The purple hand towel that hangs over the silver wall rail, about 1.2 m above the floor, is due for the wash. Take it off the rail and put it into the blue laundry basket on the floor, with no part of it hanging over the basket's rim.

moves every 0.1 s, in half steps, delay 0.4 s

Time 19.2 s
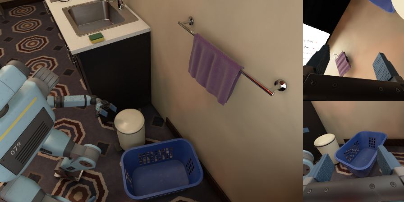C550 R432786319564507577577502436094e303777274 L422795477582511444547543577094e296757469

hold
R500498500 L500498500
R500490500e500490500 L500490500e500490500
R500480500e500478500 L500480500e500478500
R500470500e500468500 L500470500e500468500
R500464500e500462500 L500462500e500462500
R500454500e499458498 L500454500e498458501
R500448500e500458496 L500448500e496456502
R500454500e501460497 L500454500e498458501
R500460500e500460500 L500460500e500460500
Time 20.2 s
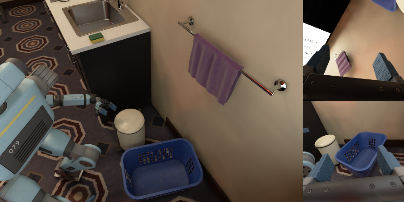C550 R432781319564507577577502436094e303773274 L422790477582511444547543577094e296753469

R500460500e500460500 L500462500e500460500
R500458500e500460500 L500460500e500460500
R500458500e500460500 L500458500e500460500
R500462500e500460500 L500460500e500460500
R500462500e500460500 L500462500e500460500
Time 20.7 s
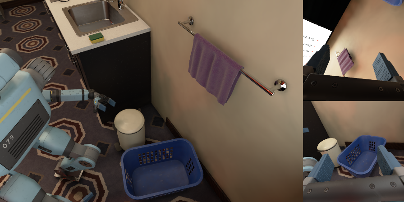C550 R432769319564507577577502436094e303762274 L422777477582511444547543577094e295741470

R500462500e501460502 L500462500e502462499
R500460500e500460500 L500460500e500460500
R500462500e500460500 L500462500e500460500
R500460500e500460500 L500460500e500460500
R500460500e500460500 L500460500e500460500
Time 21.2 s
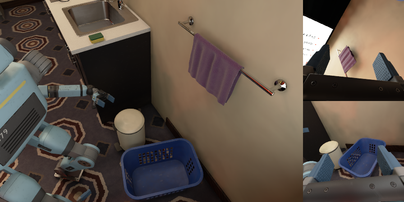C550 R432757319564507577577502436094e303751274 L422766477582511444547543577094e295730470

R500460500e500460500 L500460500e500460500
R500462500e501460502 L500462500e502462499
R500460500e501460502 L500460500e502460499
R500458500e500460500 L500458500e500458500
R500460500e500460500 L500460500e500460500
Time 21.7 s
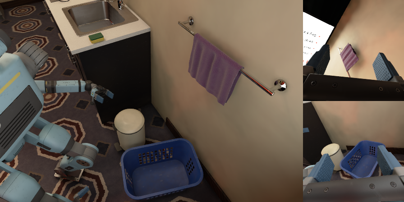C550 R432746319564507577577502436094e303739274 L422755477582511444547543577094e295718470

R500462500e500460500 L500462500e500460500
R500464500e501460502 L500464500e502462499
R500470500e500460504 L500470500e504464498
R500480500e500470504 L500480500e504474498
R500490500e499486503 L500490500e502488499
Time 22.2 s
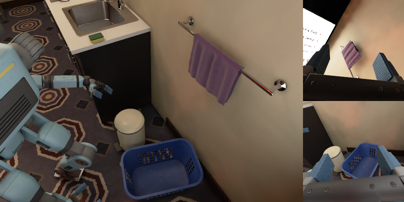C550 R432735319564507577577502436094e303728274 L422744477582511444547543577094e295707470

hold
hold
L513494486505502497486
L530490471512504493500
L545486456519506492500
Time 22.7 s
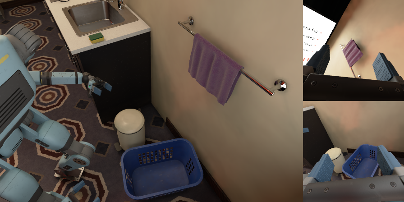C550 R432728319564507577577502436094e303720275 L422737477582511444547543577094e296699469

L554482444522508491500
L562478438527510488500
L568476437530510489500
L569474438533510489500
L568474441534510491500
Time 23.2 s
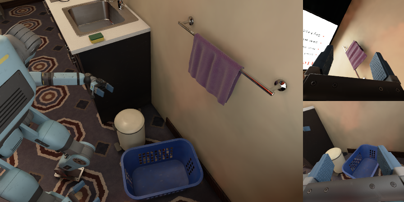C550 R432728319564507577577502436094e303720275 L428735471581513442551535579080e299701470

L567476446532510492500e564512548
L564474450533512494500e569512545
L561472454535512493500
L562472458533510494500
L561472461534510496500
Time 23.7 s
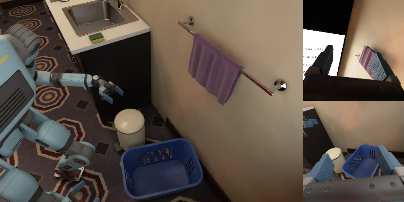C550 R432728319564507577577502436094e303720275 L447729454577522440561505579080e312706479

L558470465535512497500
L557468470535512497500
L556468473535512497500
L555468475533512498500
L552466479533512498500e591502506
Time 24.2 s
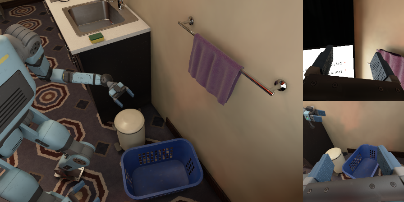C550 R432728319564507577577502436094e303720275 L464721441572537441568477569080e333710488

L551464482534512500500e592496508
L551460484532512501500
L548458488532514501500
L546458489532514501500
L545456492532514501500
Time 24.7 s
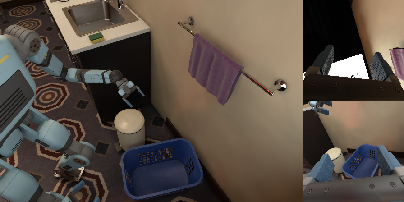C550 R432728319564507577577502436094e303720275 L480712434566554448575455549080e358712491

L545454494532516501500
L544452497533516503500e591460509
L543450500533516503500e588458503
L542446503530516502500e583454503
L540446503530516502500e580450501
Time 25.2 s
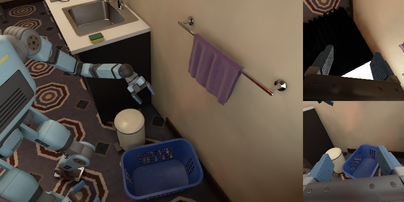C550 R432728319564507577577502436094e303720275 L493701430560569460580444523080e385705495

L539444504531516504500e575448496
L538440507531518504500e571446494
L537438510531518504500e569446493
L538436512530518502500e565444490
L536434513529518503500e561442490
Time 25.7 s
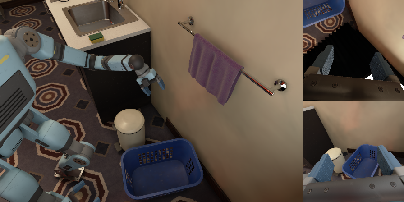C550 R432728319564507577577502436094e303720274 L505687430553581475582444493080e409693497

L535432511530520505500
L534430513530520505500e554422503
L534426516529520503500e548414509
L533424519529520503500e543410509
L532424517529520503500e539406509
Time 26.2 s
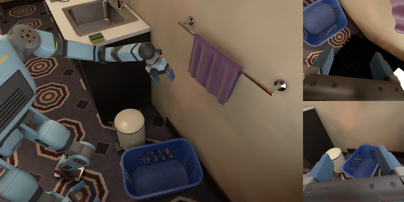C550 R432728319564507577577502436094e303720275 L516669433547588491580453463080e428677495

L533420519527522504500e534410505
L532418522527522504500e532422492
L530414523527522504500e526420493
L529416521527522504500e524422490
L526420520524520503500e518430491
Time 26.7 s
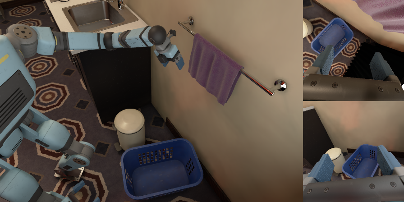C550 R432728319564507577577502436094e303720275 L525649437544589508571471436080e441653496

L522432516520518503500e512436493
L518444513516516500500e507450496
L512460510512512501500e504470495
L507478505e503484496
hold
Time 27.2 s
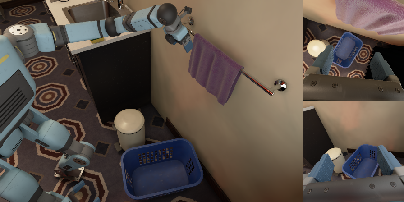C550 R432728319564507577577502436094e303720275 L533626443543587521557492418080e448632494

hold
hold
L518506509
L538510516499500503500
L555518523498500505500
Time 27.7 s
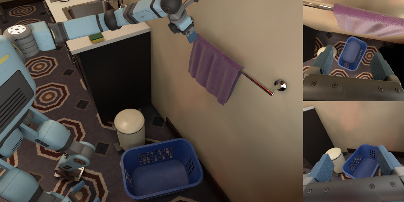C550 R432728319564507577577502436094e303720274 L536617445545586525549500413080e449624493

L566524526497500506500
L568528530496498505500
L564532527496498505500
L553534524497500506500
L539534518497500506500
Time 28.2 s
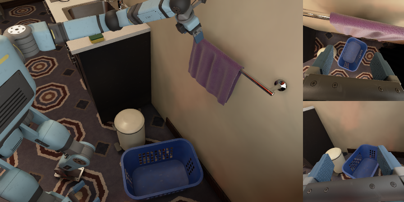C550 R432728319564507577577502436094e303720274 L546620449542587524549501413080e451623490

L524530512
L515522508
L506512503
hold
hold
